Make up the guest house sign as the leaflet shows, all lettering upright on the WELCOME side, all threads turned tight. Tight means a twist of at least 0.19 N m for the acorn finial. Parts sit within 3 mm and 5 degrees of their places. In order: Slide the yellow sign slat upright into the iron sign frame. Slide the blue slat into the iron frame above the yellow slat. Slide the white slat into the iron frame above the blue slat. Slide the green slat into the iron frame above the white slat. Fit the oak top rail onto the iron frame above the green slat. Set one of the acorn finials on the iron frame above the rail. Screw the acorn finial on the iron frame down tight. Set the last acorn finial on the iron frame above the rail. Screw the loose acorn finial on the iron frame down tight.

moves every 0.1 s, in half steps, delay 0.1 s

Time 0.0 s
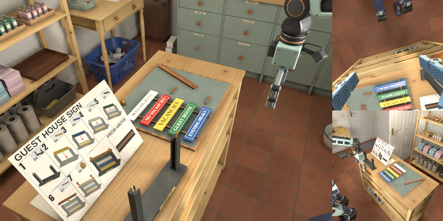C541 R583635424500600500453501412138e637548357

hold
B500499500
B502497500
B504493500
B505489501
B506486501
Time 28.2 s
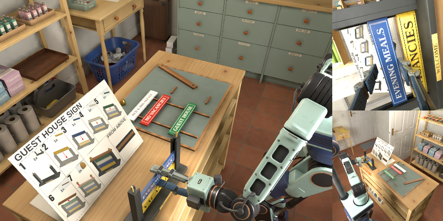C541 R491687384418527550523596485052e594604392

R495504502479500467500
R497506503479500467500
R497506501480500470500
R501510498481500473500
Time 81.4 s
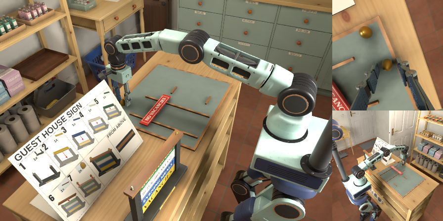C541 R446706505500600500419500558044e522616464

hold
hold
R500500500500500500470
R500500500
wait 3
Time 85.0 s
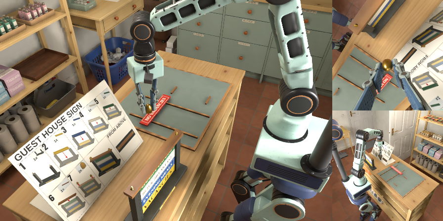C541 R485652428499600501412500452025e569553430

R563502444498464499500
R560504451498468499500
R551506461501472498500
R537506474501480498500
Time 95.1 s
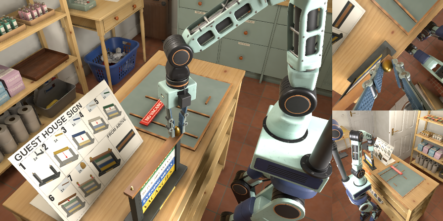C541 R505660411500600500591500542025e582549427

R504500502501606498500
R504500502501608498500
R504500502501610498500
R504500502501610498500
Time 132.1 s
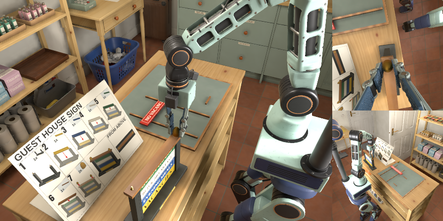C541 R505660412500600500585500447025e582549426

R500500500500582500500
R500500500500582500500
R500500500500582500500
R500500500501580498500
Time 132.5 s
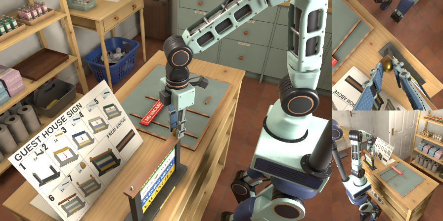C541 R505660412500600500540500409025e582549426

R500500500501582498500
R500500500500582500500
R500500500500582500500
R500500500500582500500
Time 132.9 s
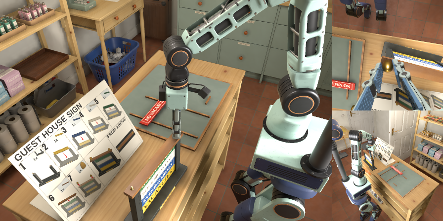C541 R505660412500600500482500402026e582549425

R500500500500582500500
R500498500500580500500
R500498500500580500500
R500500500500582500500
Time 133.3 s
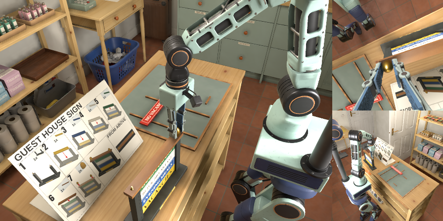C541 R505660412500600500430500429026e582549425

R500500500500582500500
R500500500500580500500
R500500500500582500500
R500500500500582500500
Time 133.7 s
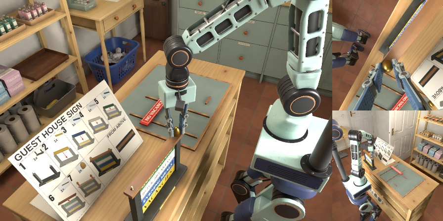C541 R505660412500600500402500482025e582549424

R500500500501580498500
R500500500500580500500
R500500500500580500500
R500500500500582500500
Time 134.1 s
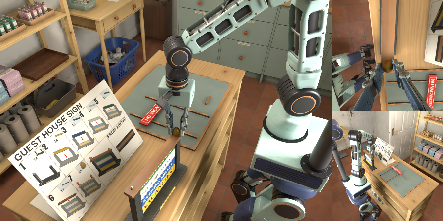C541 R505660412500600500408500540025e582549424

R500500500501582498500
R500500500500582500500
R500500500500580500500
R500500500500572500500
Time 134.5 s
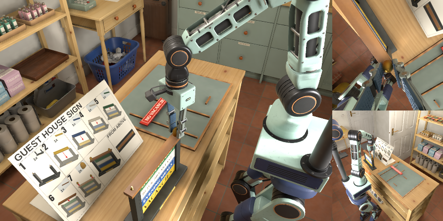C541 R505660412500600500447500585025e582549424

R500500500500542500500
hold
hold
hold
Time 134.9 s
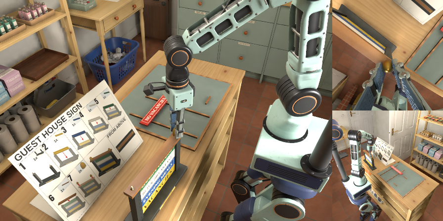C541 R505660412500600500463500593024e582549424

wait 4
R500500500500500500514
hold
hold
hold
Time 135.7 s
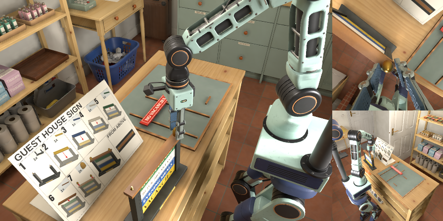C541 R505660412500600500463500593038e582549424

R500500500500488500500
R500500500500446500500
R500500500500408500500
R500500500500394500500
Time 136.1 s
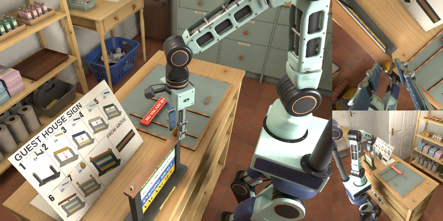C541 R505660412500600500432500574038e582549424

R500500500500392500500
R500500500500392500500
R500500500499390502500
R500500500499390502500
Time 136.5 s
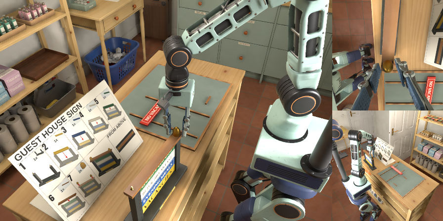C541 R505660412500600500400500501038e582549424

R500500500500392500500
R500500500500390500500
R500500500500392500500
R500500500500392500500
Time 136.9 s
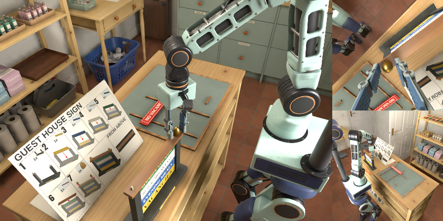C541 R505660412500600500431500427038e582549425

R500500500500392500500
R500500500498392499500
R500500500498392499500
R500500500500390500500
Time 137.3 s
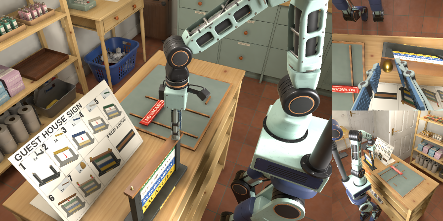C541 R505660412500600500505500400038e581549426

R500500500499390502500
R500500500499390502500
R500500500500392500500
R500500500500392500500
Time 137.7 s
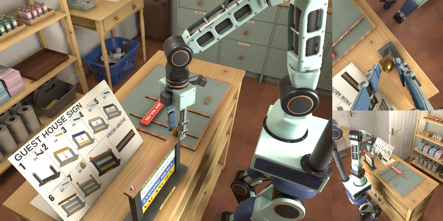C541 R505660412500600500576500435038e582549426

R500500500500390500500
R500500500499390502500
R500500500499404502500
R500500500500444500500
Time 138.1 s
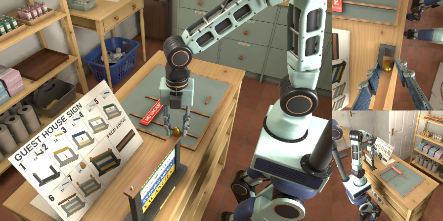C541 R505660412500600500600500508038e582549427

hold
hold
R500500500500500500476
hold
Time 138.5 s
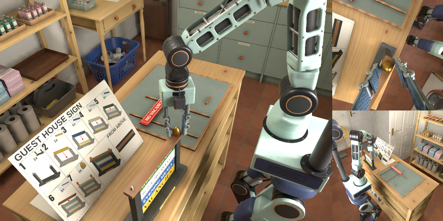C541 R505660412500600500599500516037e581549427

hold
hold
hold
hold
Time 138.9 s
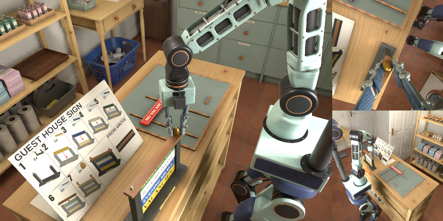C541 R505660412500600500599500516025e581549427

R500500500500510500500
R500500500500540500500
R500500500500570500500
R500500500500580500500
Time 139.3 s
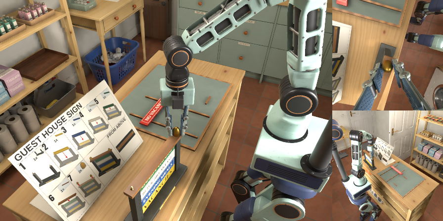C541 R505660412500600500599500489026e581549427

R500500500500582500500
R500500500501582498500
R500500500501582498500
R500500500500582500500
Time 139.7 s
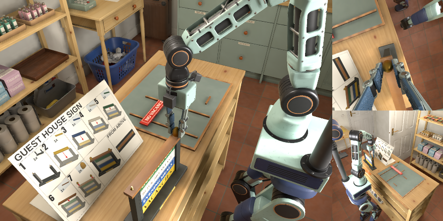C541 R505660412500600500576500435026e581549426

R500500500500574500500
R500500500500554500500
R500500500500536500500
R500500500500528500500
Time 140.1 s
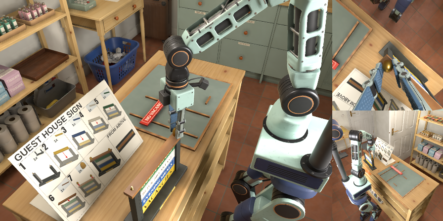C541 R505660412500600500542500409025e582549426

R500500500500526500500
R500500500500526500500
R500500500500534500500
R500500500501556498500
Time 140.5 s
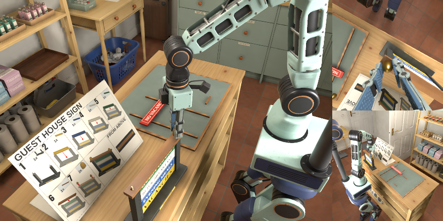C541 R505660412500600500523500403025e582549426

R500500500501568498500
R500500500500554500500
R500500500500536500500
R500500500500528500500
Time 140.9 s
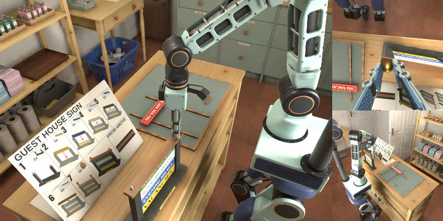C541 R505660412500600500484500401025e581549425

R500500500500526500500
R500500500500526500500
R500500500500534500500
R500500500500554500500
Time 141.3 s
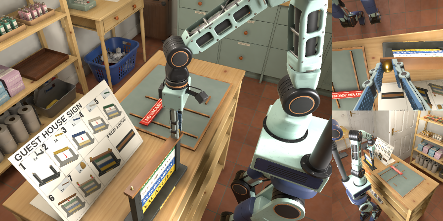C541 R505660412500600500463500407025e581549425

R500500500500572500500
R500500500500580500500
R500500500500574500500
R500500500500554500500
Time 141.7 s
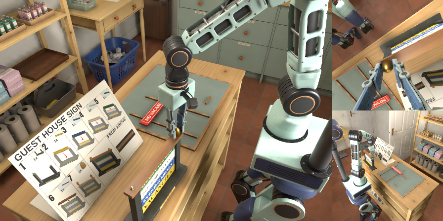C541 R505660412500600500421500439026e582549425

R500500500500536500500
R500500500500528500500
R500500500500526500500
R500500500500526500500
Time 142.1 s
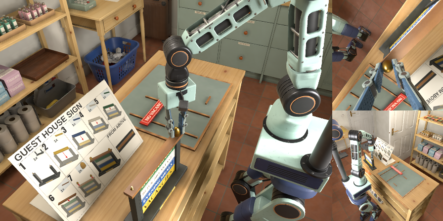C541 R505661412500600500408500460024e582549425

R500500500500534500500
R500498500500554500500
R500498500500572500500
R500500500500580500500
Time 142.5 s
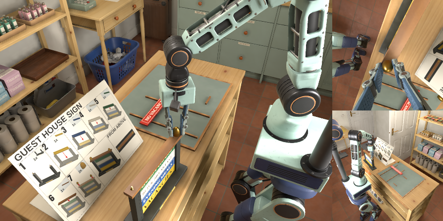C541 R505660412500600500400500496026e582549424

R500500500500576500500
R500500500501554498500
R500500500501536498500
R500500500500528500500
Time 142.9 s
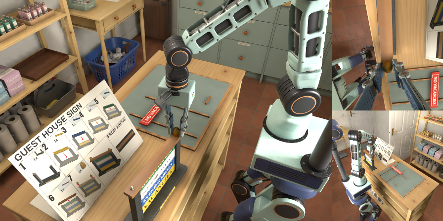C541 R505660412500600500407500538025e582549424

R500500500500528500500
R500500500500528500500
R500500500500534500500
R500500500500554500500
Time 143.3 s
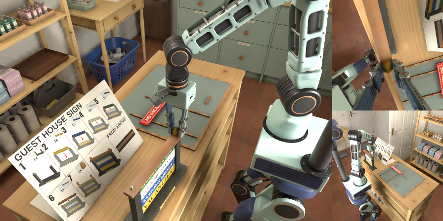C541 R505660412500600500418500557025e582549424

R500500500500566500500
R500500500501554498500
R500500500501536498500
R500500500500528500500
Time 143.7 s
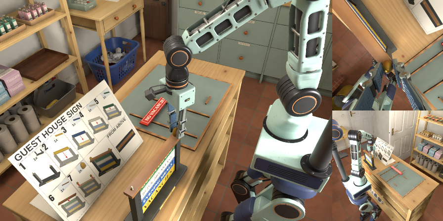C541 R505660412501600500445500584025e582549424

R500500500500526500500
R500500500500526500500
R500500500500522500500
R500500500500514500500
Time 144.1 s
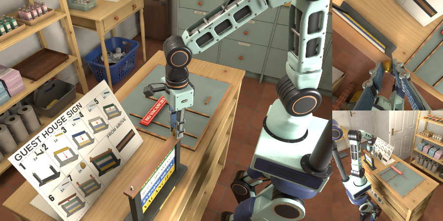C541 R505660412500600500462500592024e582549424

hold
hold
R500500500500500500514
hold
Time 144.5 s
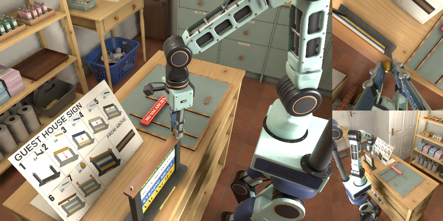C541 R505660412500600500464500593025e582549423

hold
hold
R500500500500498500500
R500500500500468500500
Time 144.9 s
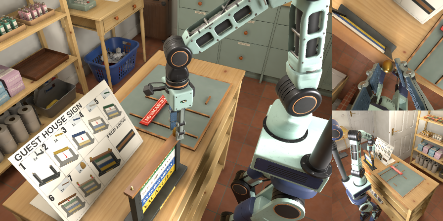C541 R505660412500600500463500593038e582549423

R500500500500424500500
R500500500500398500500
R500500500499392502500
R500500500499390502500
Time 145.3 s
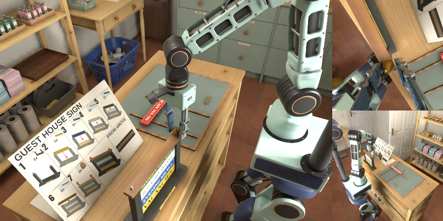C541 R505660412500600500414500550038e582549424

R500500500500390500500
R500500500500390500500
R500500500500392500500
R500500500500392500500
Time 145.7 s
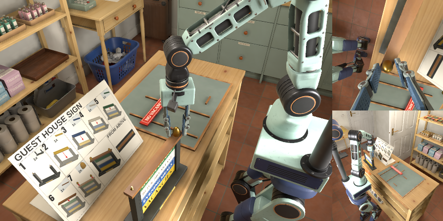C541 R505660412500600500404500472038e582549424

R500500500500390500500
R500500500498390499500
R500500500498390499500
R500500500500390500500
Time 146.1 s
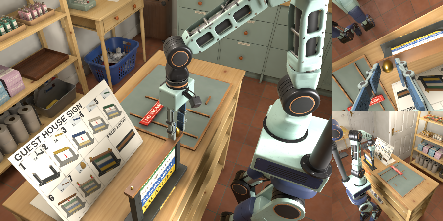C541 R505660412500600500456500410038e581549425

R500500500499392502500
R500500500499392502500
R500500500500390500500
R500500500500390500500
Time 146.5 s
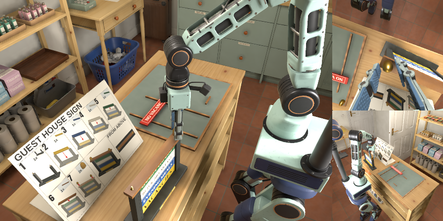C541 R505660412500600500535500406038e582549426

R500500500500392500500
R500500500500392500500
R500500500500390500500
R500500500499392502500
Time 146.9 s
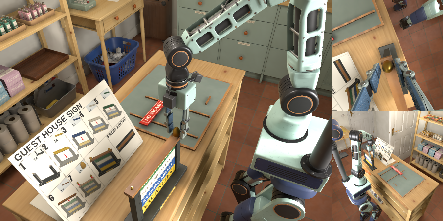C541 R505660412500600500592500461038e581549426

R500500500499392502500
R500500500500424500500
R500500500500468500500
R500500500500492500500
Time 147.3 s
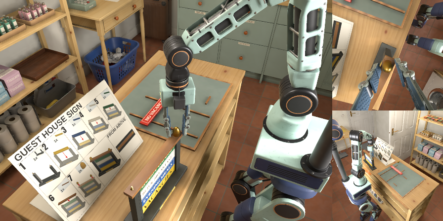C541 R505661412500600500599500516038e581549427

R500500500500500500476
hold
hold
hold
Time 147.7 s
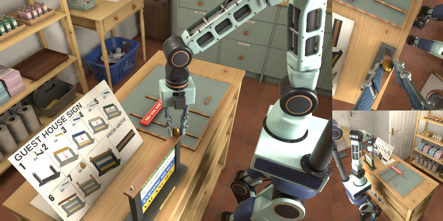C541 R505661412500600500599500516025e581549427

hold
R500498500500524500500
R500498500500556500500
R500500500500576500500
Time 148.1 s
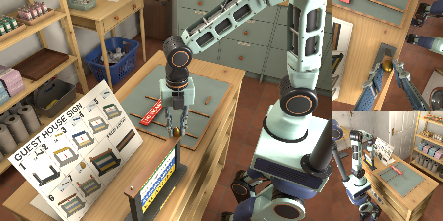C541 R505660412500600500600500496026e581549427

R500500500500580500500
R500500500500564500500
R500500500500542500500
R500500500500532500500
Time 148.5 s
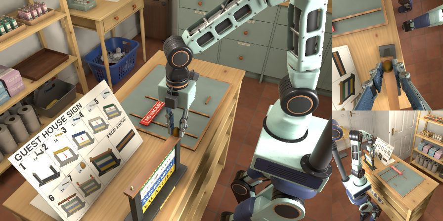C541 R505660412500600500588500452025e582549426

R500500500501528498500
R500500500501528498500
R500500500500528500500
R500500500500528500500
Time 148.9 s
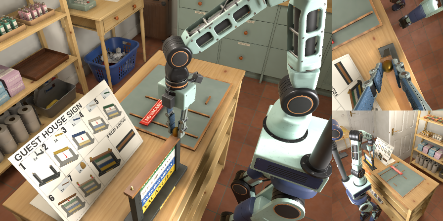C541 R505660412500600500576500435025e581549426

R500500500500528500500
R500500500500528500500
R500500500500528500500
R500500500500528500500
